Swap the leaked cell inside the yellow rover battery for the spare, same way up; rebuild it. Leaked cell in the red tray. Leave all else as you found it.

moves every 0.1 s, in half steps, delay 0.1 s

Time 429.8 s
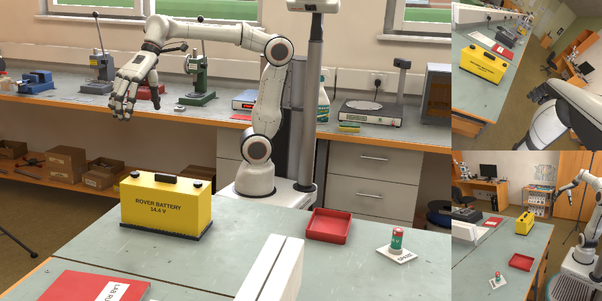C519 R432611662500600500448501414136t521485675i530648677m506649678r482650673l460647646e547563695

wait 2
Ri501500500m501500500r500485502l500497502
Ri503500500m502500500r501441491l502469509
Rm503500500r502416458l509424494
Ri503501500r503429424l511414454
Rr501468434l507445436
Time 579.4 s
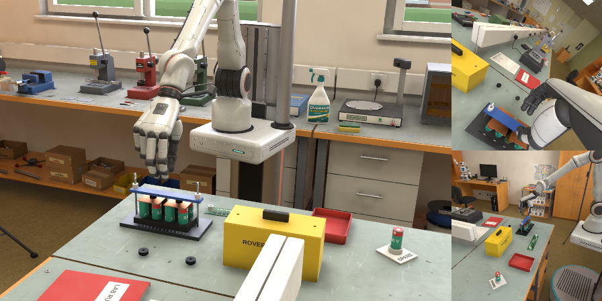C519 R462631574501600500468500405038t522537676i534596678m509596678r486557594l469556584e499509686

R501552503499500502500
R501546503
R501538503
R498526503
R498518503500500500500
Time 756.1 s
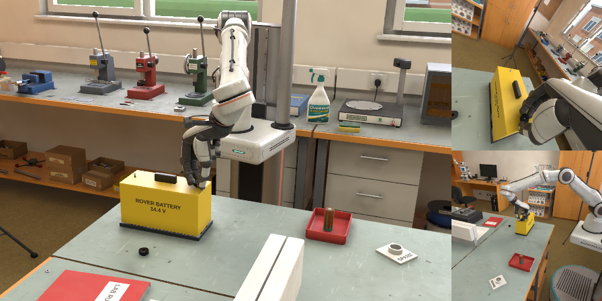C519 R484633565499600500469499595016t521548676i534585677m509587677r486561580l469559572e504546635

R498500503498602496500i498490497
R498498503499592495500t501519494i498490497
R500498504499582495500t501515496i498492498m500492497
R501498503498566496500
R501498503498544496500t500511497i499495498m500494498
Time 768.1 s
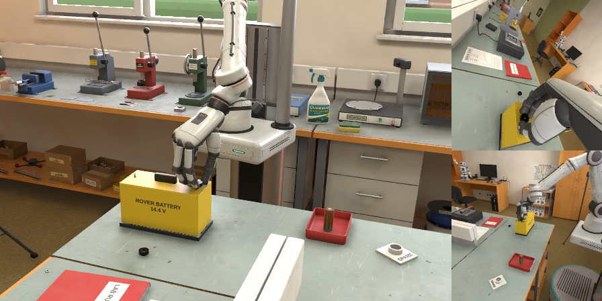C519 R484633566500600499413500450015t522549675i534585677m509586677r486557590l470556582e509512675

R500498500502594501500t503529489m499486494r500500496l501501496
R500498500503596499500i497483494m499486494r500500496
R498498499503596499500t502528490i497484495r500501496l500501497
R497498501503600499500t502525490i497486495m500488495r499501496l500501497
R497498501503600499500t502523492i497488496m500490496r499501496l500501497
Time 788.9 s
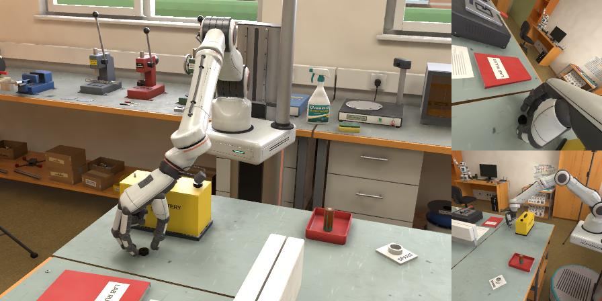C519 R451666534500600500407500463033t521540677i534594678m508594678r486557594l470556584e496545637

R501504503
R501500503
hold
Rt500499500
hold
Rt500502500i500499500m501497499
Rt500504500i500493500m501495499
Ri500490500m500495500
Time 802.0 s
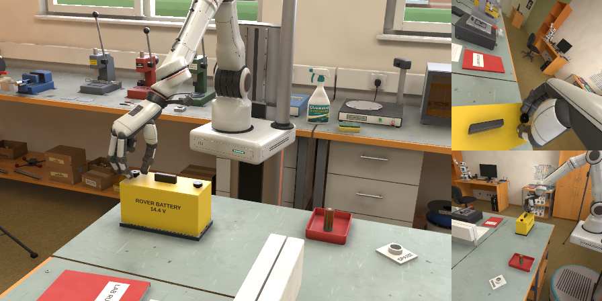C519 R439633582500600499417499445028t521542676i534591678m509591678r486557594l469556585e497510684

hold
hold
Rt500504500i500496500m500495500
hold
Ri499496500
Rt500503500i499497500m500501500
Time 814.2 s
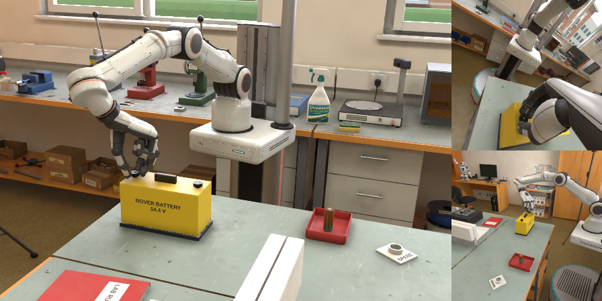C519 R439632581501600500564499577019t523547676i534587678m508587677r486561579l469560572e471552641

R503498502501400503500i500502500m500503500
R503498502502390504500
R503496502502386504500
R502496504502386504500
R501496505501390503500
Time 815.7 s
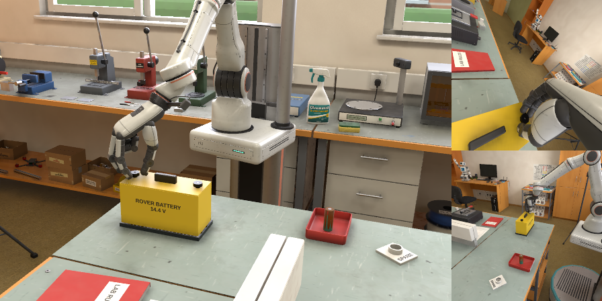C519 R439633581500600500411500453020t522546676i534586678m509588678r486557593l469556583e497510681

R502498504497504501500i500499500m500499500
R503498502497542501500t501512497i499494498m499495498r500501497l501500498
R502500501500572500500t502523492i498489496m499489495r500500496l501501496
R502500501503588499500t503525491i498487495m499487494r500500496
R503500499503592499500i498487496m500487495r500500496l501501496
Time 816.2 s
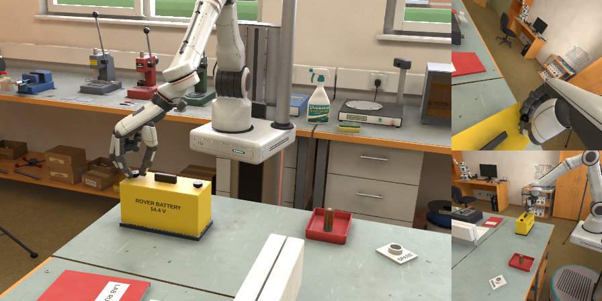C519 R439633581500600499400500495014t522550675i534585677m508586677r486557590l470556581e498514673

R502498501502594501500t502522492m500488495r500500496l501501497
R500498500503596499500t501521493i498488496r500501496l501501497
R500500500504598498500t501519494i498490497m500490496r500501496l500501497
R500500500504600498500t500517495i498491497m500491497r500501496l500501497
R499500502503602499500t500515496m500492497r500501496l500501497
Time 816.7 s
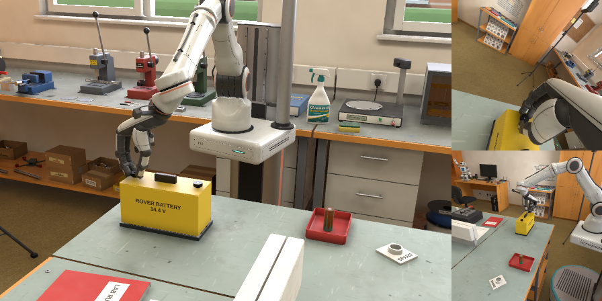C519 R439633581499600499437500578014t522550676i534584678m509586678r486558584l470558576e492529651

R499500502501604498500t500512496i498493497m499493497r500501496l500501497
R499500502500606496500t500510497i498494498m500494497
R498500503500608496500t499507498i498495499m500495498r499502498
R498500503499608497500
R501500503498602496500t499508497i499494498r499502499
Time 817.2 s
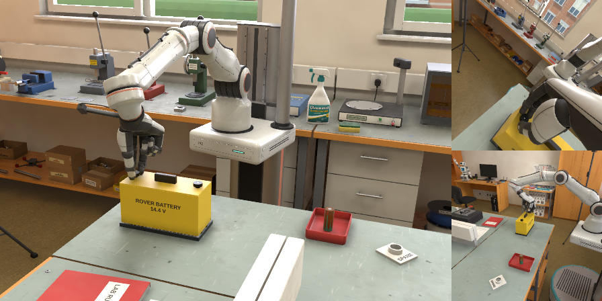C519 R439633581498600501534499594016t522549676i534585678m509586678r486560580l469559573e477550639

R501500503498592496500t499508498i499495498
R501500503498580496500t499507498m500496498
R502498501497564498500t499509497m500495498
R502498501497538498500t500507498i499496499m500497499
R502498501497498498500t500502500i500499500m500499500
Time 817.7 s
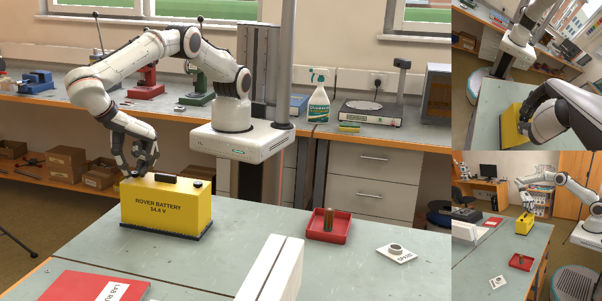C519 R438633581500600502585499553016t522548676i534584678m509586677r485560580l469559573e468550644

R503496499497462498500t500499500i500501500m500501500
R503496499498434499500i500502500m500502500
R502498501499418502500t500498500i500502500m500503500
R503498502501406503500t500498500i500502500m500503500
R502496504502394504500t500497500m500503500
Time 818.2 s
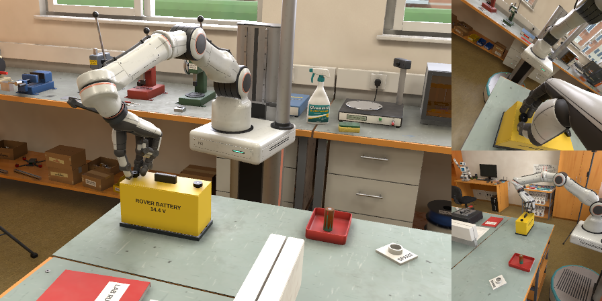C519 R439633581501600499540500592022t522546676i535589678m509589678r485560580l469559573e475550640

R501496503502388504500t500499500
R501496503502386504500i499500499m500501500r501500500l499500500
R502496504502390504500i500500499
R502494504501392503500i500501500r501499502l500499502
R501494503501394503500r500499502
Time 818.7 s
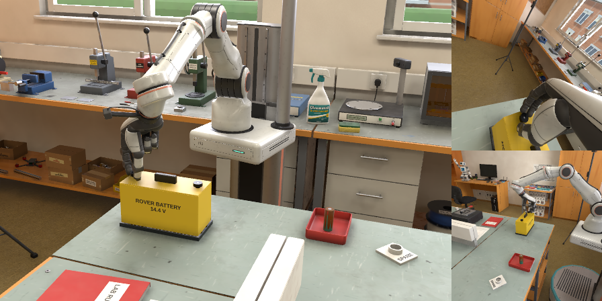C519 R439633581501600500442501581024t522545676i534590678m509591678r487560580l468559573e491531650

R502492504501396503500r499499502
R501494505500398504500t499499500r499499503l501500502
R501494505498402503500l501500502
R500496504499404502500t499498500i500501500m500501500r500498504l500500504
R500496504499404502500t500498500r500498504l500500504
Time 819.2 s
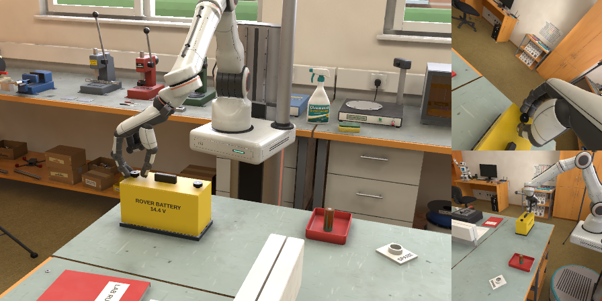C519 R440633581501600500400501501026t522544676i534590678m509591678r486558585l469558577e497515671

R501496505498408503500r500498504l500500502
R500496507496426502500r500500503l501500502
R500496504497446501500r500500503l501500502
R498496503497470501500r500500503
Rr500500503l500499502
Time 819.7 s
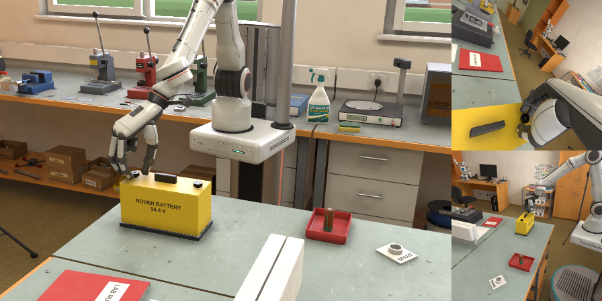C519 R440633582500600500416500446028t522542676i534591678m509591678r486557591l469558581e497510683

R501498503499498502500r500500503
Rt500499500l500499502
hold
Rt500501500i499497500m500498500l501499502
Rt500504500i499495500m500495500
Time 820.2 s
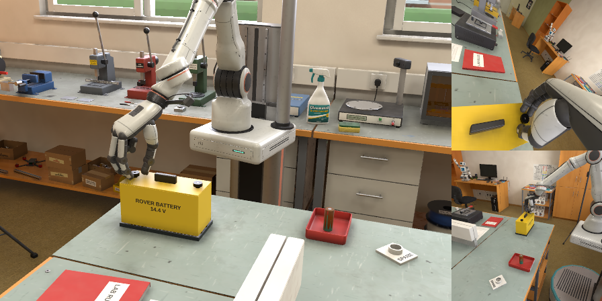C519 R440633582500600499417499445028t522542676i534591678m509591678r486557594l469556583e497510683

Ri500495500l501499501
Rm499500500
Rt500503501i500498500m500501500
Rt500502500i499498500m500497499r500501500
Rt501513496i498492498m500491497r500501497l500500498
Rt502524491i498487495m499485494r500500496l501500496
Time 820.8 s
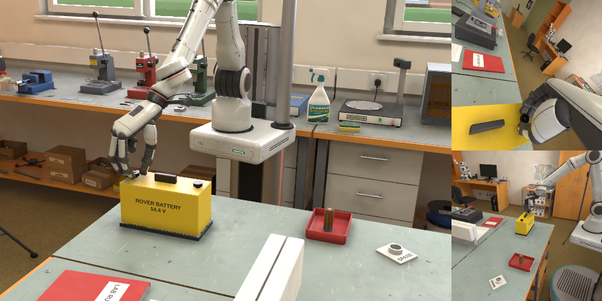C519 R440633582500600499417499445019t522547677i533585678m509589678r486557594l470556584e497510683

R501498503500504500500t501517494i499490496m499489496r500500496l501501496
R501498503500520500500t501513496i499493498m500491497r500500496l501501496
R501498503500540500500t501515495i498492497m500491496r500500496l501501496
R501498503500564500500m500490496r500501496
R500498500501582498500t501514495i498492497m499491496r500501496l500501497
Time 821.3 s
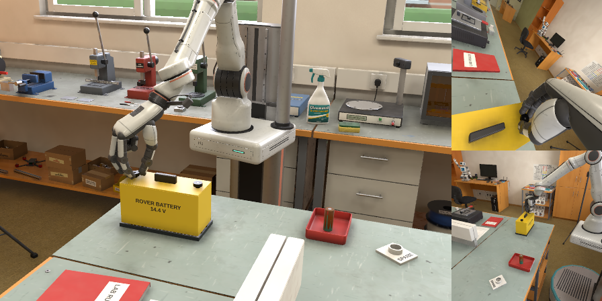C519 R440633581500600499407499464015t522550675i534584678m509587678r486557587l470557578e498511679

R500498500503592499500r500501496l500501497
R502498501503596499500
R502498501503598499500t501516494i498491497m500491496r499501497l500501497
R501498503503598499500t501517494i498490497m500490496r499501497
R501498503503598499500t501518494r499502498l500501498
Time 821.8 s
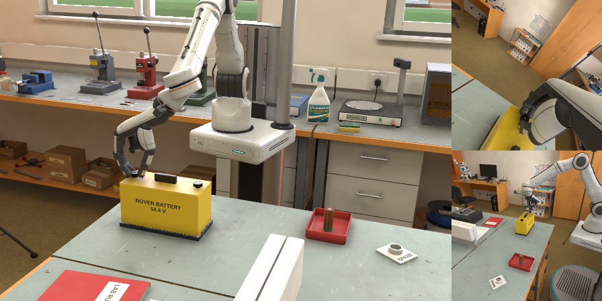C519 R439633581499600499413499550014t522550675i533584678m508587677r486558582l469558574e495524657

R499498502501602498500i498489496m500489496l500501499
R499498502500604496500m500490496r500502499
R500500504500608496500
R501500503499608497500t500516495i498490497m500491496r500502499
R501498503499610497500
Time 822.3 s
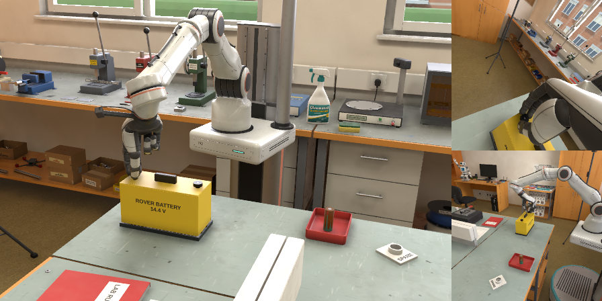C519 R439633581498600500495499600014t523549675i534584677m509586677r486560580l469560572e481545641

R501498503499606497500
R501498503498596496500t499514495i498491497m500492497
R501498503498584496500t499513496i498492497
R502498501498570496500m500493497
R502498501497552498500t499511497i499494498m499494498
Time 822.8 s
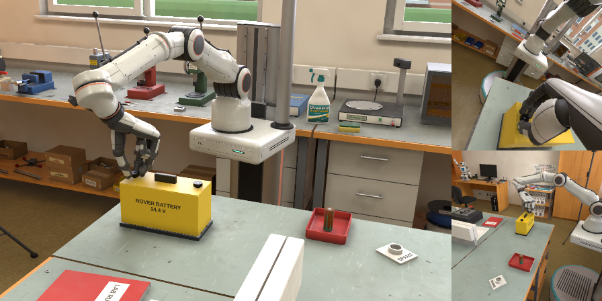C519 R438633581499600502576499565014t523549675i534584678m509586677r486561579l469560572e469552642

R502498501496516500500t500505499i499497499m500498499
R504496500497474498500t500499500i500501500m500501500
R504496500498442499500
R503498499499424502500t499499500i500502500m500502500
R503498499499410502500t499498500i500501500m500503500
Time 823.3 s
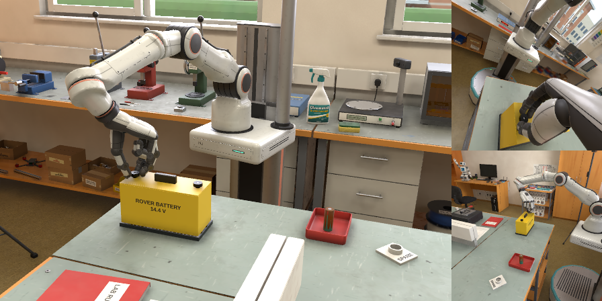C519 R439633581501600500568499574019t523547676i534586678m509587677r486561579l469560572e472551641

R503496502502398501500i500500499
R502496504502390504500i499499499
R501496503502386504500t500500499i499498499
R502496504502386504500
R501496505501390503500i500498500
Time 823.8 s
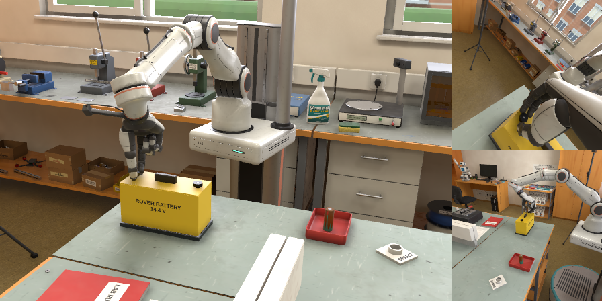C519 R439633581501600500477500597023t523545675i534589678m509590677r486561579l469560572e487537645

R502494504501392503500i500497499
R501494503501396503500
R502496504500398504500
R501496505500400504500
R503496507499400502500
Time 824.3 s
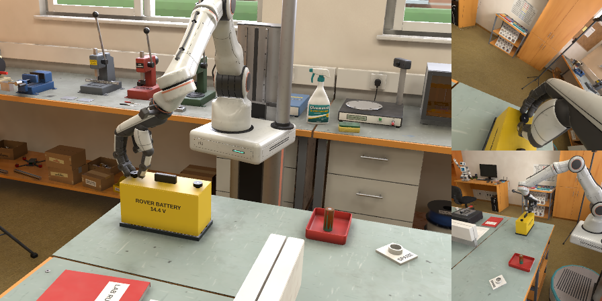C519 R439633581500600500407500536022t523546675i534588677m509590677r486561579l469560572e497518665

R501496505499402502500r501500500l499500500
R501498505498404503500t499496502i499501501r501498503l500499503
R501498505496416502500t498500502i500502501m500501501r500496515l501496513
R501498505497438501500r499496514l502496512
R501496505497474501500t499505500i500501500
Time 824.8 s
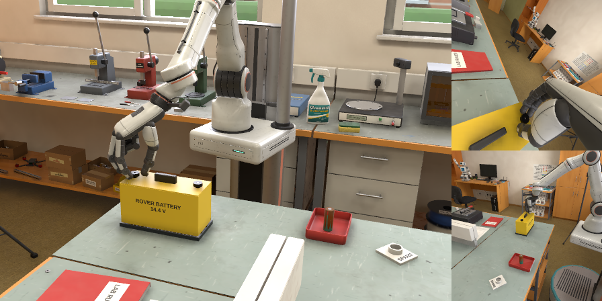C519 R439633581500600500410500456024t521544677i533588678m509591678r487558588l469556580e497510682

R502498504499512502500t501512497i499493499m500493498r500500501l501500500
R502500501500548500500t503525492i498486496m499486495r500500496l501501496
R500500500500576500500t504530488i498482494m499483493
R500500500502588501500t503526490i498486495m499487494r500500496l501501496
R500498500503592502500t502523491i498488496m500489495r500500496l501501497
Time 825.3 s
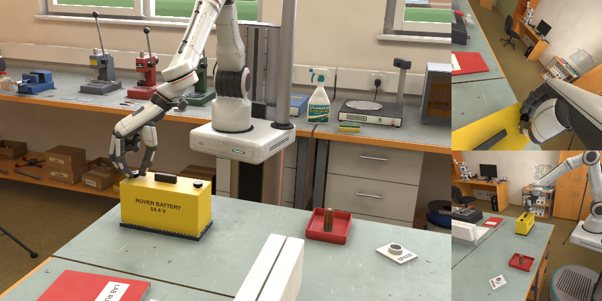C519 R440633581500600498400500490014t522550676i534584677m508586677r486557590l470556581e498514672

R500498500504594500500t501521493m500490497r500500496l501501497
R500500500503596499500t501519494i498490497m500491497r500501496l500501497
R499498502503598499500t501516495i498491498m500492497r500501496l500501497
R499500502504602498500t501514496i498492498m500493497r500501496l500501497
R499500502502602497500t500510497i498493498m500495498r499501496l500501497
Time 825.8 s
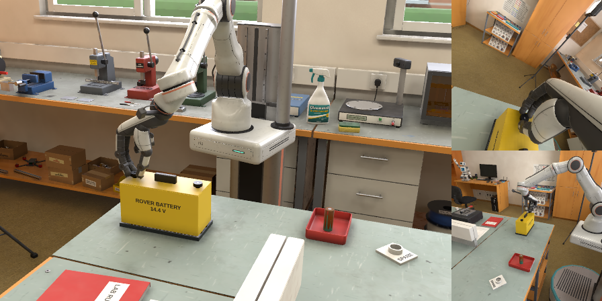C519 R439633581498600499432499574014t522550676i534585678m509587678r486558584l470558576e492530650

R498500503501606498500t499507497i498495498m500496498l500501497
R498500503499606497500t499505499i499496499m500497499r499502498
R498500503500608496500t499505499i499497499m500498499
R500500504500610496500t499508498i499495499m500497499r500502499
R501502503499600497500t500509497i499495498r500502499
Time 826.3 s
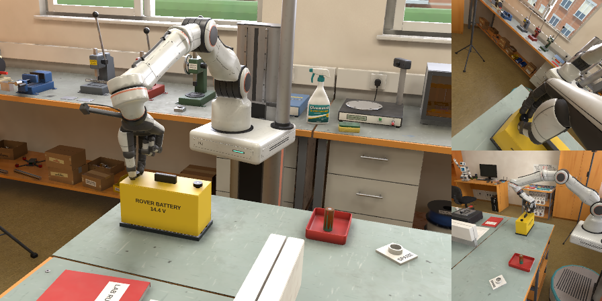C519 R439633581498600501528499596016t522549676i534585678m509587678r486560580l469559572e476551639

R501500503497588498500t499507498i499496499
R501500503497578498500t499505498m500498499
R501498503498560496500t499508498m500497499
R502498501498530496500t500505498i499498499m500498499
R502498501497492498500t500501500i500500499m500500501
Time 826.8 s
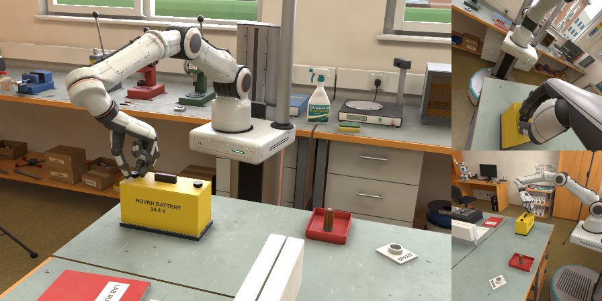C519 R438633581500600502584499554016t522549676i534585678m509587678r486561579l469559572e468551644

R504498500496456500500t500499500i500501500m500501500
R504498500497430501500t500499500i500502500m500502500
R504498500500416500500t500498500i500502500m500503500
R503498502502404501500t500498500i500502500m500503500
R503496502502392501500t500497500i500502500
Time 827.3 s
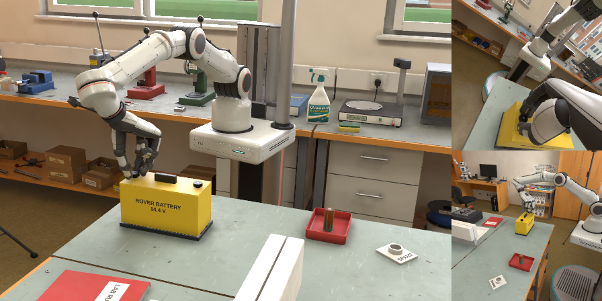C519 R439633580501600500546500589022t522546676i534589678m509589678r486561579l469559572e476550640

R502496504502386504500t500498500
R502496504502388504500t500499500
R502496504501390503500i500501500r500499502l500499502
R501494503501392503500t500499500r501495505l501496504
R502494504501394503500r501497508l500497507
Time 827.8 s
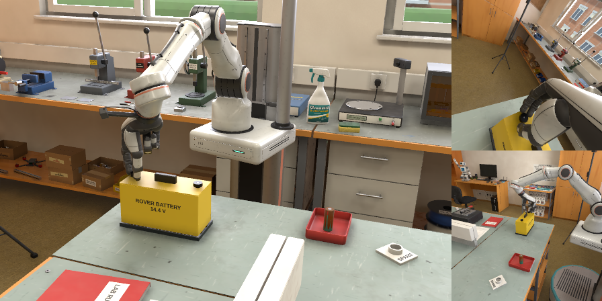C519 R439633581501600500447501585025t522544676i534591678m509591678r486560581l469559573e491530650

R502496504501396503500i499500500r500500506l500499505
R501496505498400503500r499500504l501500504
R501496505498402503500r499500503l501500502
R501496505499404502500t500498500i500501500m500501500r500500503l501500502
R501498505499404502500r500500503l500500502
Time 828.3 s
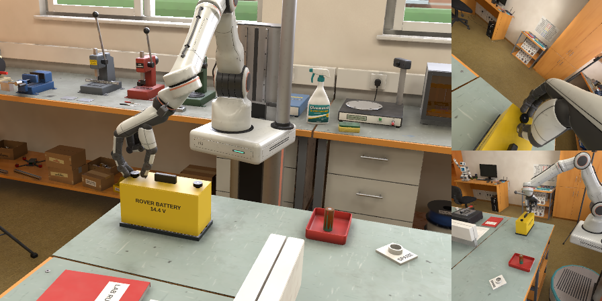C519 R440633581500600500400500507026t522543676i533591678m509591678r486557589l470556580e497514672

R501498505497412501500r500500503l500500502
R501498505497430501500r500500503l500500503
R500498504496450502500r500500502
R500498504497474501500
hold
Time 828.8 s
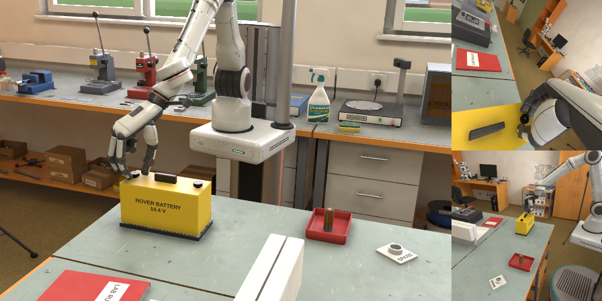C519 R439633581500600500416500446029t522541676i534592678m509592678r486558593l469556584e497510683

hold
R501496503499500502500
Ri500499500m500499500
Rt500504500i500495500m500495500
hold
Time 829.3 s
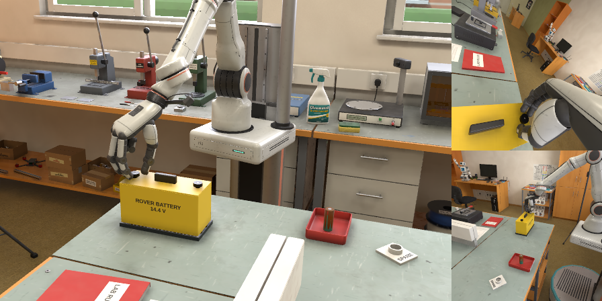C519 R439633582500600499416499445029t522541676i534591678m509591678r486558593l469556584e497510683

Ri500495500m500495500
Rt499503501m500500499
Rt499500500m500498499
Rt501509497i499495498m500494497r500500498l501500498
Rt502518493i498490496m499489496r500500496l501501496
Rt502522492i498488496m499487495r500500496
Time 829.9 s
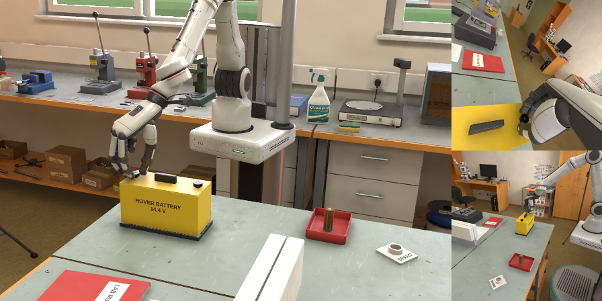C519 R439633582499600499416499445017t522548676i533585678m509587677r486558592l470556583e497510683

Rt502525491i498487495m499486494r500500496l501501496
Rt503527490i498486495m499485494r500500496l501501497
R502498501500514500500t503526490r500500496l500501497
R502498501500534500500r500501496l500501497
R502500501500556500500t502524491i497487496m500486494r500501496l500501497
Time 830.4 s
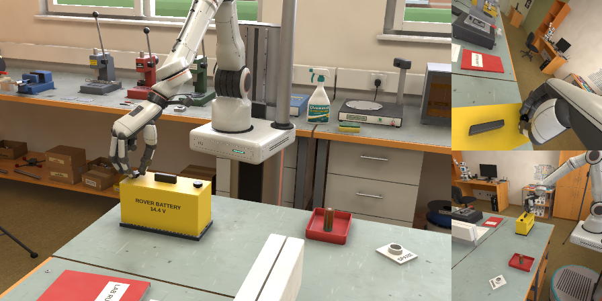C519 R439633582500600499413499452013t522550675i534583677m508586677r486558586l470558577e498510682

R500500500501578498500t502521493i497488497m500487495r499501496l500501497
R500500500501592498500t501519493i498489496m500488495r499501496l500501497
R502500501503594499500t501517495i498490497m500489496l500501497
R502500501503596499500t500513496i499493497m501492496r500502498
R502500501503598499500t500511497i498494498m501493497
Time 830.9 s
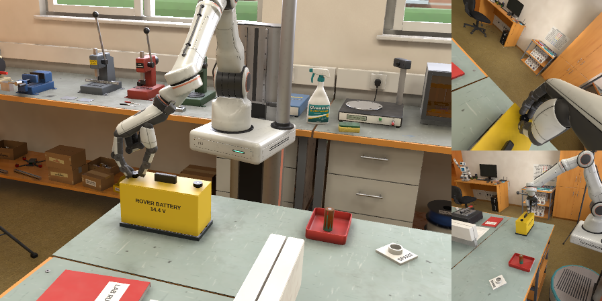C519 R439633581499600499404500527014t522550675i534583678m508586678r486559580l469560573e496519663

R502502501503600499500t500509497i499495498m500493497r500502499
R499502502501602498500
R499500502502604497500
R499500502502608497500t500511497i498494498m500492497
R501502503500610496500t501513496i498493497m500491496
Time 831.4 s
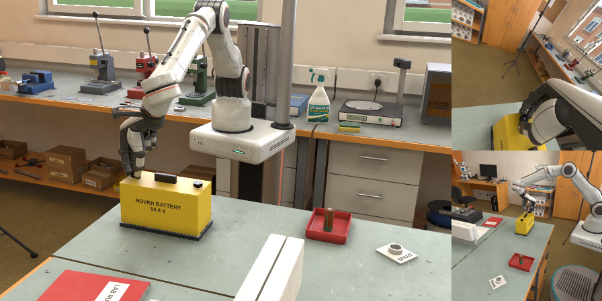C519 R439633581498600500468499595015t521549675i534584678m509586678r486561579l469560572e486540643

R501500503499610497500t501514496
R501500503499610497500
R501500503498602496500t501516495i498492498m499490496
R501500503498590496500t501517495i498491498
R502500501498574496500t501517494i498491497
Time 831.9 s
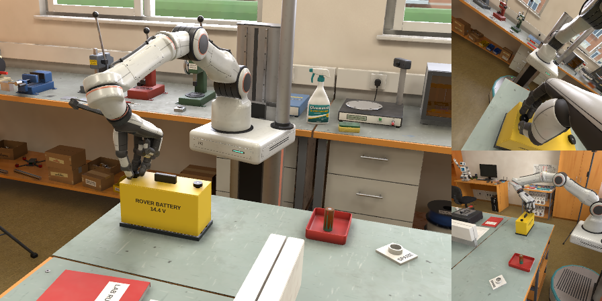C519 R438633581499600501562500578014t521549675i534584677m509586677r486561579l469560572e471552641

R502500501497560498500t501517495m500490496
Rt501508498i499496499m500495498
R503498499497486498500t501500500i500500501m500500501
R503498499498452499500t500499500i500501500m500501500
R505498499498430499500t500499500i500502500m500502500
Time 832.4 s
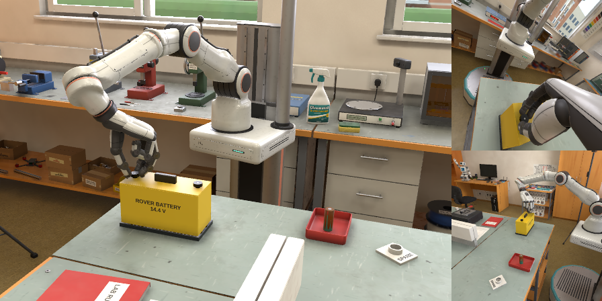C519 R438633581500600501579499561016t522548676i534585678m508586678r486561579l469560572e469551642

R504498500500414500500t499498499i500502499m500503499
R502498501501402503500t499498500
R503498502501392503500i499500500
R503496502502388504500i499499499
R502496504502388504500t500501500
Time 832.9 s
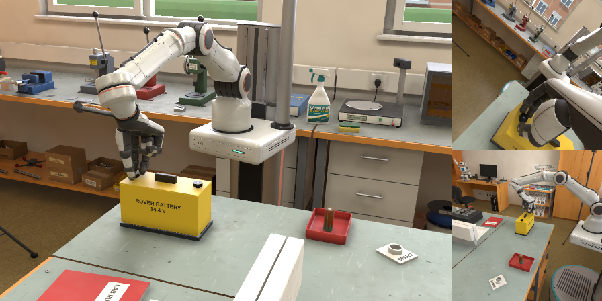C519 R439633581501600499505501600023t521545676i534589678m508589677r486561579l469560572e483543642

R501496503502388504500
R501494503501392503500r501500500l499500500
R502494504501396503500i500498500
R502494504501396503500
R502496504499398502500r499500500l501500500
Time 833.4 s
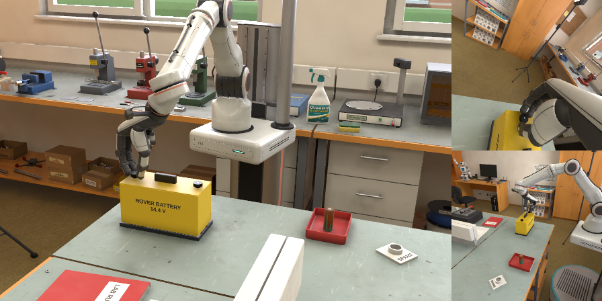C519 R439633581500600500418500557021t521546676i534588677m508589677r487561579l468560572e495522659

R502496504499400502500
R501496505498404503500t500499500i499499500m500501500
R501498505496406502500
R501498505497414501500i500501500m500501500
R501496505497432501500
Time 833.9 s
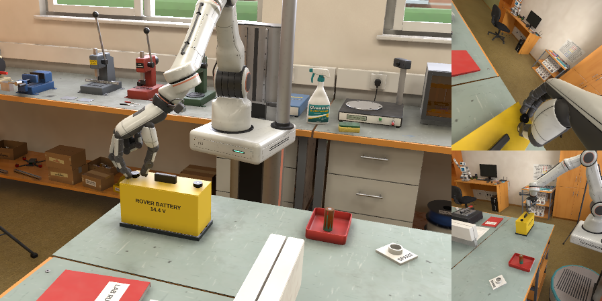C519 R440633581500600500404500471023t521545676i533588678m508590677r486561579l468560572e498511679

R500496504497454501500
R500498504497476501500
Rt500499500i500502500r500499502l501499502
Rt500498500i500503500r500499505l501497507
R499496502499500502500m500501500r500498505l500499505
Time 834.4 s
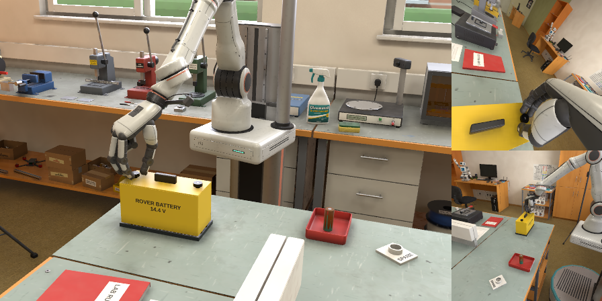C519 R440633582500600499417500445024t521544676i534589678m508591677r486560581l469559573e497510683

Rt500498501r500498509l501496505
Rl502497505
R502500501t500499501r500499506l501498504
R502502501
R501506503m501500501r500500503l500500502
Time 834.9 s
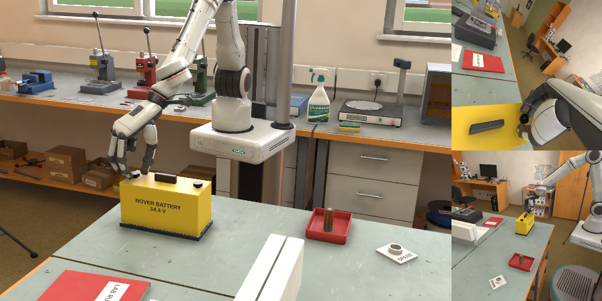C519 R440633582500600499416499445028t521542677i534591678m508591677r486557591l470555582e497510683

R499498502t501499500l501500502
hold
Rl500501501
Rl500501501
R501498503
hold
